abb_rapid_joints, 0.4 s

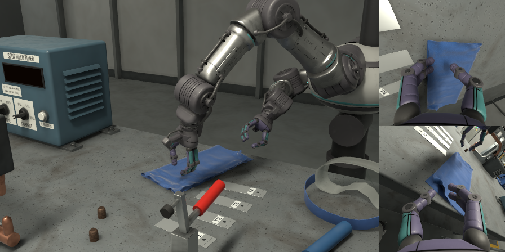R joints 65 -8 84 100 -155 -33 89, 196 248 895, 7 92 -39, 72 23 65, 18, tips 0 -15 96, 8 14 97, -8 14 97. L joints 153 40 -51 87 22 -43 91, 244 498 914, 27 -6 -96, 94 -21 27, 23, tips 0 18 96, 8 -16 97, -8 -17 97. Torso joints 289. Camera -191 1132 1272, 51 -79 -33, -84 -54 -2
T_ROB_R: MoveAbsJ [65.0,-7.5,83.6,99.5,-155.0,-32.9,89.3], vmax, fine, tool0;
T_ROB_R: g_MoveTo 17.8;
T_ROB_R: Set_thumb [0.0,-15.0,96.0];
T_ROB_R: Set_index [7.6,13.9,96.5];
T_ROB_R: Set_middle [-7.6,14.2,96.7];
T_ROB_L: MoveAbsJ [152.7,39.6,-51.1,87.4,22.4,-43.3,90.6], vmax, fine, tool0;
T_ROB_L: g_MoveTo 22.9;
T_ROB_L: Set_thumb [0.0,17.6,96.1];
T_ROB_L: Set_index [7.6,-16.4,96.9];
T_ROB_L: Set_middle [-7.6,-16.8,97.0];
Set_torso [288.6];

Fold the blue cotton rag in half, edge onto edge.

T_ROB_R: MoveAbsJ [53.5,0.2,89.8,108.4,-159.4,-34.0,94.8], vmax, fine, tool0;
T_ROB_R: g_MoveTo 18.4;
T_ROB_R: Set_thumb [0.0,-15.5,96.3];
T_ROB_R: Set_index [7.6,14.4,96.7];
T_ROB_R: Set_middle [-7.6,14.5,96.8];
T_ROB_L: MoveAbsJ [145.3,29.6,-48.6,90.4,21.4,-45.5,97.5], vmax, fine, tool0;
T_ROB_L: g_MoveTo 22.6;
T_ROB_L: Set_thumb [0.0,17.4,96.1];
T_ROB_L: Set_index [7.6,-16.3,97.0];
T_ROB_L: Set_middle [-7.6,-16.6,97.0];
